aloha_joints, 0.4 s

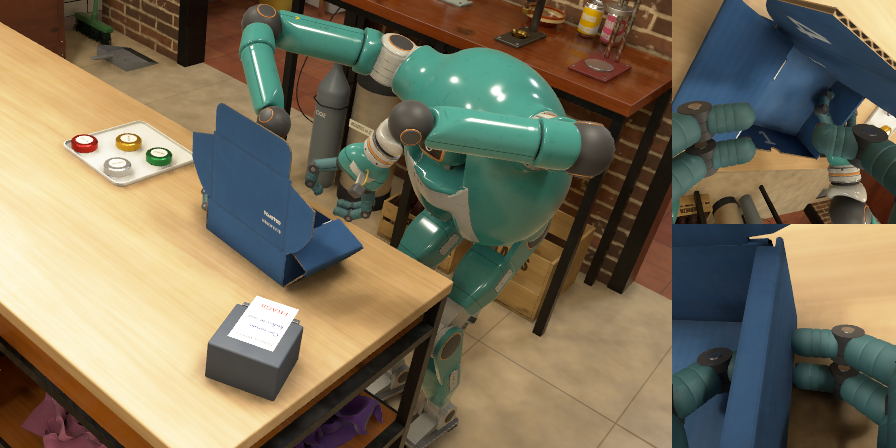R joints 122 67 -99 109 -136 45 -2, 657 -116 813, 69 23 -69, 20 -97 -13, 11, tips 0 -16 129, 12 12 130, -12 12 130. L joints 144 72 -100 87 -49 63 -16, 607 131 986, 18 -49 -85, 55 -67 50, 32, tips 0 25 130, 12 -24 131, -12 -24 131. Torso joints 329. Base. Camera 1459 979 1716, -61 -58 -54, -75 64 15
[2.512, 1.264, -1.752, 1.512, -0.863, 1.107, -0.274, 0.26, 0.000, 0.025, 0.130, 0.012, -0.024, 0.131, -0.012, -0.024, 0.131, 2.124, 1.164, -1.734, 1.910, -2.366, 0.792, -0.041, 0.08, 0.000, -0.016, 0.129, 0.012, 0.012, 0.130, -0.012, 0.012, 0.130, 0.329, 0.000, 0.000, 0.000]

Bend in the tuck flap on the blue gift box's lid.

[2.500, 1.242, -1.720, 1.349, -0.689, 1.236, -0.149, 0.25, 0.000, 0.025, 0.130, 0.012, -0.025, 0.130, -0.012, -0.025, 0.131, 2.087, 1.163, -1.729, 1.918, -2.456, 0.790, 0.005, 0.08, 0.000, -0.016, 0.129, 0.012, 0.011, 0.130, -0.012, 0.012, 0.131, 0.329, 0.000, 0.000, 0.000]
